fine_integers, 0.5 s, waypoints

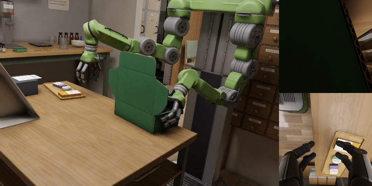R 547 -393 944, 0 -8 -100, 100 7 0, 56, tips 19 -36 147, 18 36 146, -18 36 147, -18 -36 147. L 602 122 903, 83 10 -55, -1 99 17, 4, tips 19 9 144, 18 -11 145, -18 -9 144, -18 11 145. Base. Camera 1335 600 1277, -74 -60 -30, -65 75 9
54661,-39326,94448,21059,22529,-909,5616,1854,-3614,14661,1842,3603,14631,-1842,3591,14672,-1842,-3593,14677,60197,12198,90311,854,21592,1882,392,1856,909,14385,1842,-1083,14453,-1842,-850,14360,-1842,1128,14463,0,0,0

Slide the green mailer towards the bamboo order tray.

54602,-39435,94422,21067,22542,-880,5667,1854,-3638,14664,1842,3639,14635,-1842,3627,14676,-1842,-3613,14674,60132,12106,90377,852,21584,1924,0,1853,-497,13666,1842,1508,12994,-1842,1259,13161,-1842,-1540,12980,3489,-12398,75
